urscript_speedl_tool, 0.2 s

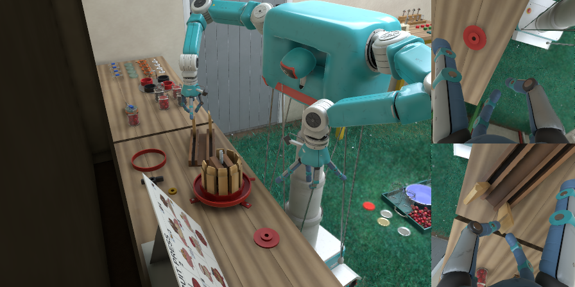R -125 703 1397, 0 100 -1, -100 0 -2, 17, tips 0 -15 123, 97 0 108, 0 15 123, -92 0 112. L 250 645 805, -1 100 -1, -4 1 100, 15, tips 0 14 123, 93 0 111, 0 -14 123, -93 0 111. Base. Camera 1664, -2 53 85, 100 3 0

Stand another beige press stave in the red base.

speedl(in_tool([0.002, 0.002, 0.059, 0.00, 0.00, 0.04]), a=5) # right
rq_move(221) # right
set_thumb([0.000, 0.000, 0.000]) # right
set_index([0.000, 0.000, 0.000]) # right
set_middle([0.000, 0.000, 0.000]) # right
set_ring([-0.006, 0.000, -0.006]) # right
speedl(in_tool([0.000, 0.000, 0.000, 0.00, 0.00, 0.00]), a=5) # left
rq_move(225) # left
set_thumb([0.000, 0.000, 0.000]) # left
set_index([0.000, 0.000, 0.000]) # left
set_middle([0.000, 0.000, 0.000]) # left
set_ring([0.000, 0.000, 0.000]) # left
set_base([0.000, 0.000, 0.00])
